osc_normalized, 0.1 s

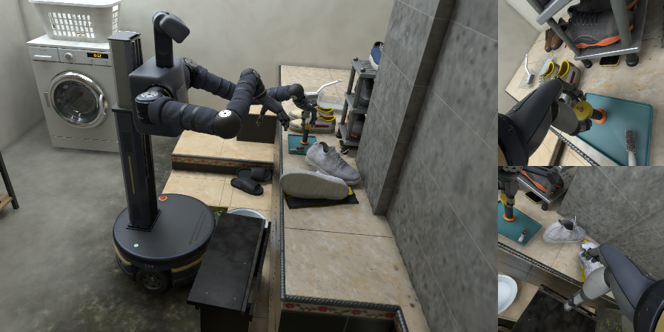R 508 -30 904, 0 0 -100, 100 0 0, 96, tips 15 -12 123, 21 106 124, 4 106 125, -13 107 122, -28 104 102. L 675 277 777, 0 1 -100, -67 -74 0, 38, tips 15 -18 124, 24 -71 125, 6 -71 125, -10 -40 66, -21 -39 59. Base. Camera 566 -1436 1564, -8 85 -53, 99 14 6

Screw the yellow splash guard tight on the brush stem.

[0.000, 0.000, 0.000, 0.000, 0.000, 0.000, -1.00, 0.000, 0.000, 0.000, 0.000, 0.000, 0.000, 0.000, 0.000, 0.000, 0.000, 0.000, 0.000, 0.000, 0.000, 0.000, 0.000, 0.000, 0.000, 0.000, 0.000, 0.000, 0.58, 0.003, -0.034, -0.009, -0.003, 0.019, -0.006, 0.000, 0.017, -0.006, 0.000, 0.000, -0.006, 0.002, 0.000, -0.009, 0.000, 0.000, 0.000]
